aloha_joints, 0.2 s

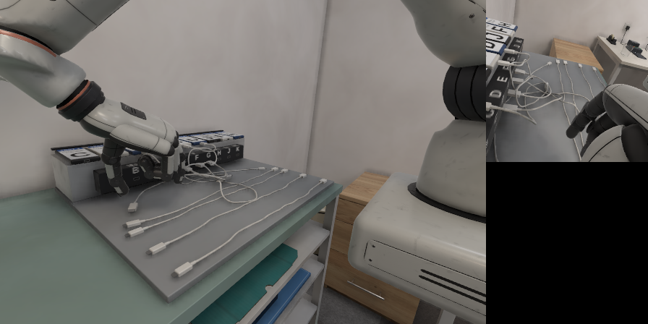R joints -43 46 80 -65 109 135, 564 253 74, 25 -19 -95, -38 -92 9, 59, tips 21 11 176, 21 122 178, 9 62 105, -14 57 94, -30 55 85. Torso joints 507. Base. Camera 123 486 254, 62 -74 -27, -76 -65 5
[-0.742, 0.809, 1.390, -1.138, 1.897, 2.360, 0.43, 0.021, 0.011, 0.176, 0.021, 0.122, 0.178, 0.009, 0.062, 0.105, -0.014, 0.057, 0.094, -0.030, 0.055, 0.085, 0.507, 0.000, 0.000, 0.000]

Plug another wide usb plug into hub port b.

[-0.742, 0.814, 1.385, -1.143, 1.894, 2.355, 0.43, 0.021, 0.013, 0.176, 0.021, 0.121, 0.178, 0.009, 0.062, 0.105, -0.014, 0.058, 0.094, -0.030, 0.055, 0.085, 0.507, 0.000, 0.000, 0.000]
